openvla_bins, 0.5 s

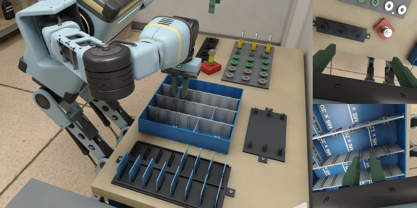R 74 -38 947, 0 80 60, -94 -21 28, 20. L 227 -387 1161, -1 80 60, -34 56 -75, 110. Base. Camera 631, 0 -80 -60

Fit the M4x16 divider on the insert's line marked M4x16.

128 179 59 129 127 129 46 128 128 128 128 128 128 255 128 128 128
